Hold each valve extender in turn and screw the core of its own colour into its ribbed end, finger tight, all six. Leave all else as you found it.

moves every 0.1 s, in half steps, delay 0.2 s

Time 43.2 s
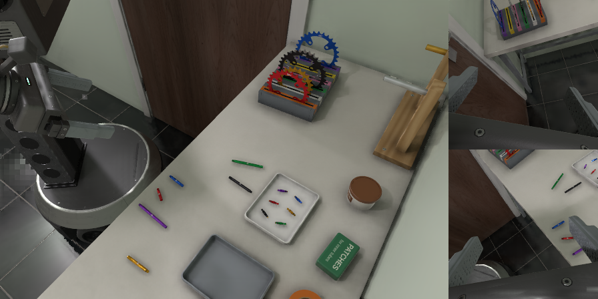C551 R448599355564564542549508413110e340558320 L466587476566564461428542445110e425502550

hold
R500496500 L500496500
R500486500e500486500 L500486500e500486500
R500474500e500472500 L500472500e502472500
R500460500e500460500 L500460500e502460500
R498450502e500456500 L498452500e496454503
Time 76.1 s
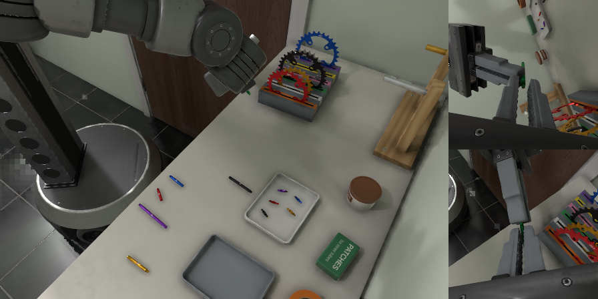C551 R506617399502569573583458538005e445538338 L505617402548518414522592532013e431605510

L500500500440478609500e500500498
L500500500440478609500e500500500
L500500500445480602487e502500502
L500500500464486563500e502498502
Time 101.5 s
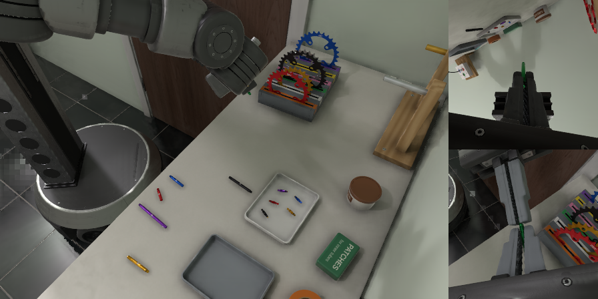C551 R507618399501568573583458538005e446539339 L505617402548517414568431525003e453575513

L500500500558520393500e500500498
L500498500556522393500e500502500
L500498500556522393500e500498500
L500498500556520393500e500500498
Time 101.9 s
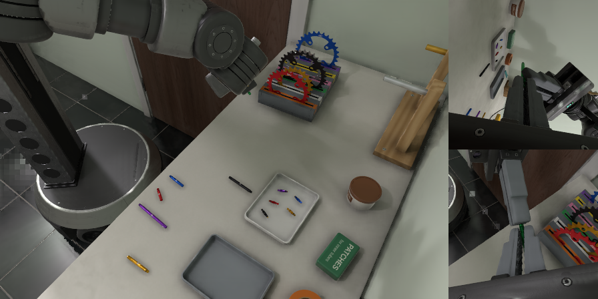C551 R507618399502568573583458538005e446539339 L505617402548518414492403476003e453574513

L500498500558522391500e500502500
L500498500558522393500e499504504
L500498500558522393500e500500500
L500498500556522393500e500500498
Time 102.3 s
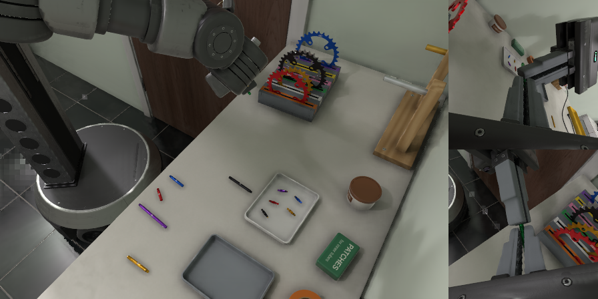C551 R507618399501568573583458538005e446539339 L505617402548518414427453450003e453574513

L500498500556522393500e500498498
L500498500556522393500e500502500
L498498498558522393500e503492494
L498498498556522393500e503484490
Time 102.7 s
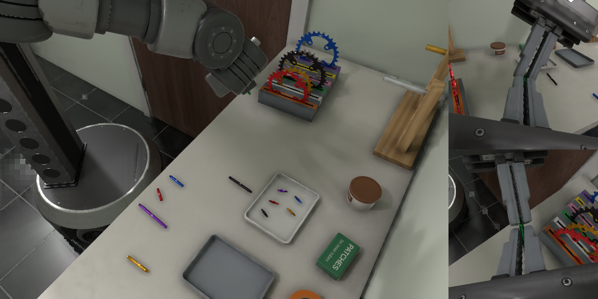C551 R507618399501568573583458538005e446539339 L506617402548518414413526457003e453574513

L498498498558522391500
L498500500555520400500
L500500500535514435500
L500500500513506476500
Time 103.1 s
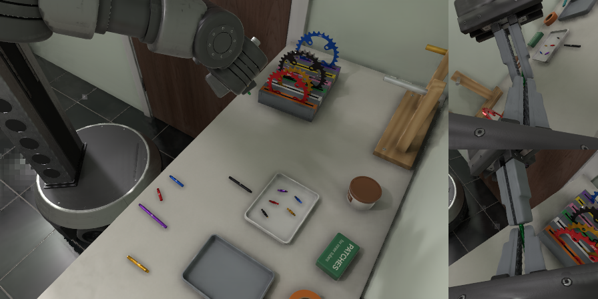C551 R507619399501569573583458538006e446539339 L505617402549518414465594499003e454568509

hold
hold
L500500500500500500517
hold
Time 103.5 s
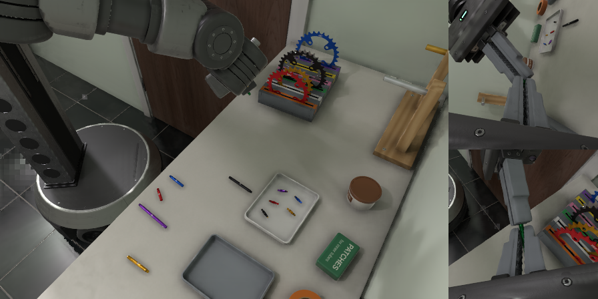C551 R507619399501568573583458538005e446539339 L506617402548518414484598511003e455566508

hold
hold
R505502491
R512506472
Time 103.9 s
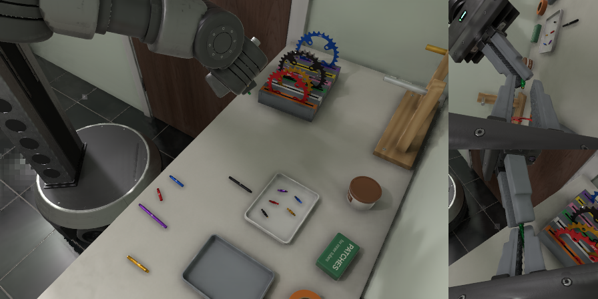C551 R507619399501568573583458538005e446539339 L506617401548518414483598511020e454567508

R520514451495510507500
R524520436489528520500
R523524432480552533500 L496498503490496517500
R516524441474576544500 L493496509474490548500
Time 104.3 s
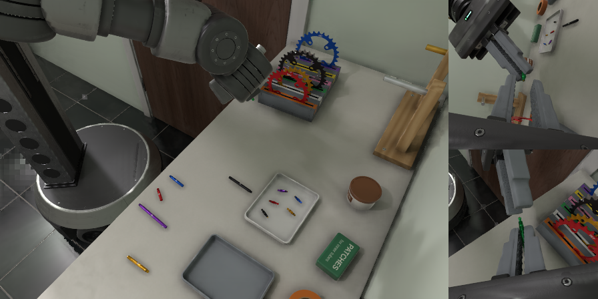C551 R510621392503570571586462534005e447540340 L506617401548518414483598511020e454567508

R511520450472594546500 L491496511460486576500
R508518458473602542500 L493494509452484589500
R509520460477608537500 L495494507446480594500
R509522462480612531500 L497498505446480596500
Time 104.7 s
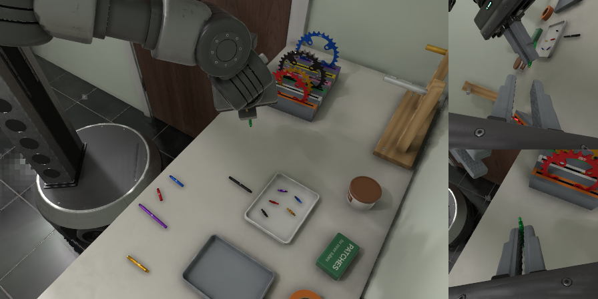C551 R513625382512582556599489494005e445539338 L505617403548518414455589494020e455570512

R507522465485612522500 L498500502448482596500
R507524465488616514500 L498498502448482596500
R505528465491616505500e505514505 L497496505448480596500
R507532463494616497500e514518514 L496498503448480596500
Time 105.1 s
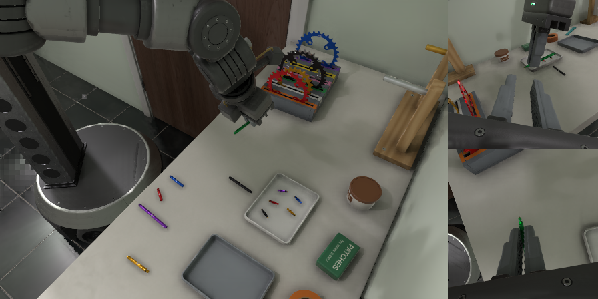C551 R515630373527593524558504419005e443542336 L504616403548518414413523457020e451582519

R507542461495600493500 L498498502448480594500
R506556459497574490500 L498500502448480594500
R503564465499546492500 L498498502448482594500
R501560476499522496500 L498498502446482596500
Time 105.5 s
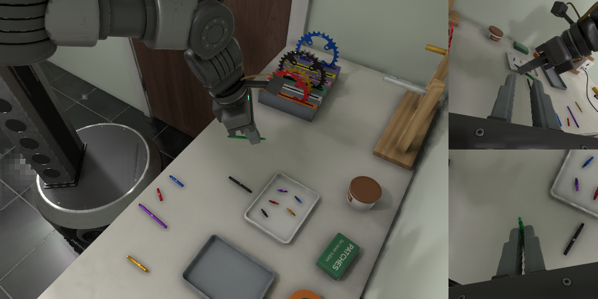C551 R517636366536593497492500400005e444545338 L503616404548518414426456450020e446590521

R501544490 L498498500448480596500
R500522498 L498500500448480594500
R500508500500500500510 L500500502458484576500
R500502500500500500508 L500500502479492539500
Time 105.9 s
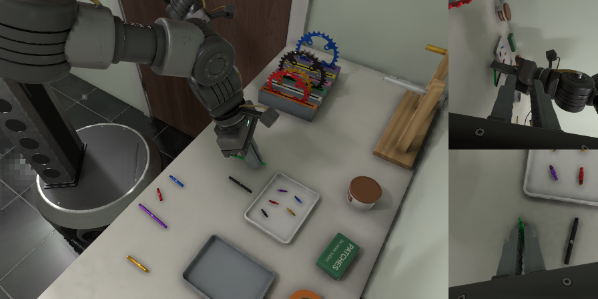C551 R517649360537592489472500404005e446553341 L503616404548517414490404475020e437601518

R500500500 L500498500495498509500
hold
hold
hold
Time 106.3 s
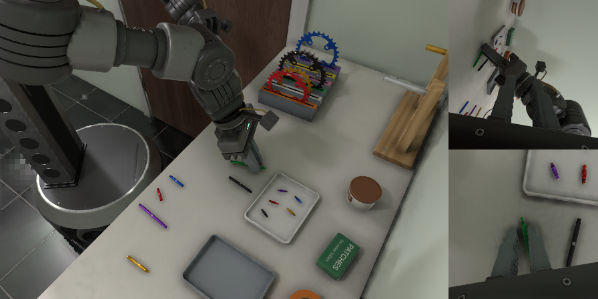C551 R517649360537592489472500404013e446553341 L503616404548517414516402490020e435603517

R499476494 L500498502479492537500
R500452482500504500500 L500498502460486574500
R502440455498526498500 L498498500453484585500
R502444429495550497511 L498498500460486574500
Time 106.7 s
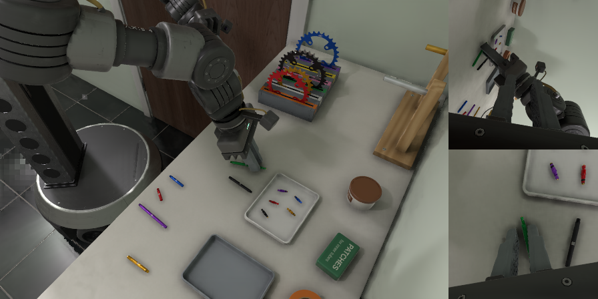C551 R518646360537592489471500404013e445551339 L503616405548517414533405500020e432606515

R504462411493572493500 L500500502478492543500
R505482400490584489500e523496523 L500500500490496517500
R504510409490572489500e526512529
R506526423491552491500 L500502500500500500500
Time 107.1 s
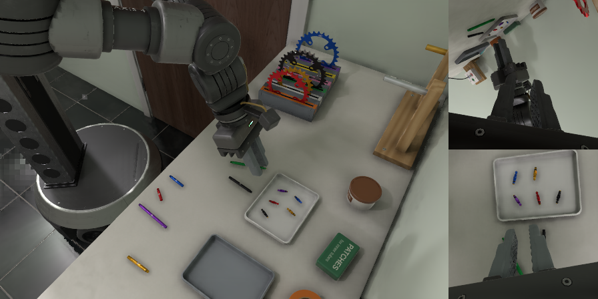C551 R518636344533590472437499422024e446548340 L503615405548517414567430524020e428609511

R505536445493528495500 L500500502
R504536471
R502524488498502498500
hold
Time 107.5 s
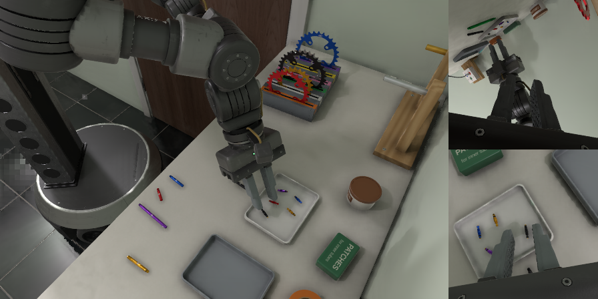C551 R519642330526587458416500446024e449553344 L503616405548517414568431524020e428609512

R500500502500500500500
hold
hold
R502506498500500500489
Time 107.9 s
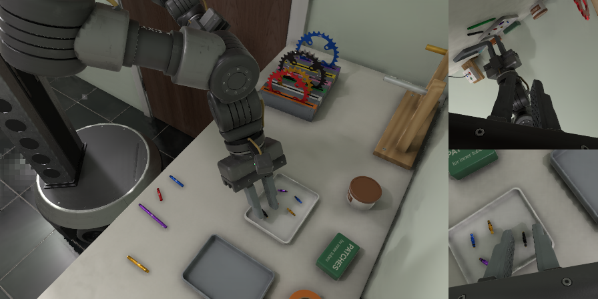C551 R520644329527587458415500447024e449554345 L503616405548517414568430524020e428609512

R503512495
R505514495
R505512495
R504510497
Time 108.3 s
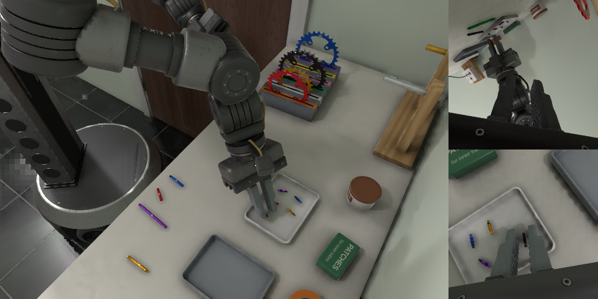C551 R520645329526587458416500446013e450555345 L503616405548517414568430524020e428609512

R502508500
hold
R500502500
hold
